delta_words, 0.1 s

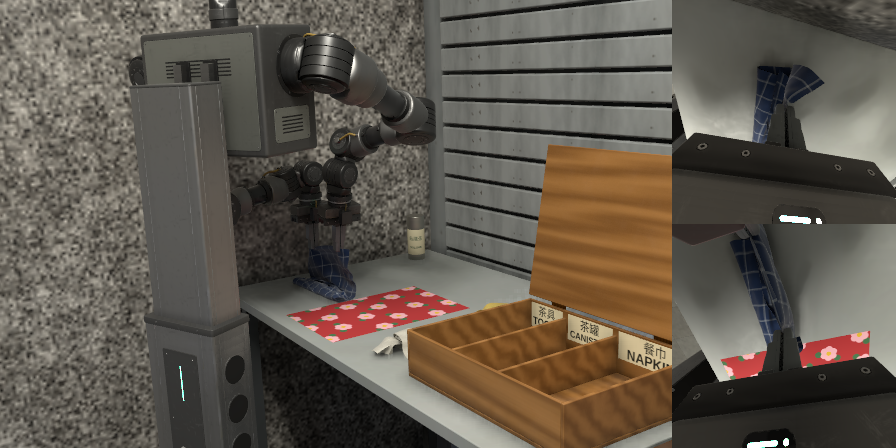R -21 504 2090, -7 99 13, 87 0 49, 2. L -95 521 2198, 0 100 0, 87 0 49, 2. Base. Camera 639, -1 21 98, 100 6 0

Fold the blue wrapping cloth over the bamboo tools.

R left 38 down 6 near 21 tipaway 1 cw 1 tipright 2 close 2 L left 34 down 6 near 17 tipaway 1 tipright 2 close 1 B500500500
